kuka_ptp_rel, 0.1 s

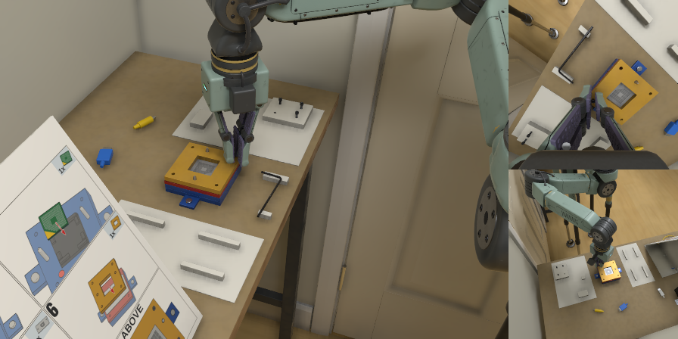R joints 94 110 -81 116 -69 89 89, 581 -227 47, -1 0 -100, 91 41 -1, 5. Torso joints 545. Base. Camera 494 461 594, 6 -76 -64, -99 -10 3

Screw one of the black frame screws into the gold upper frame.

PTP_REL {A1 -0.18, A2 -0.14, A3 -0.08, A4 -0.16, A5 -0.14, A6 -0.17, A7 12.25}
GRIP(0.0)
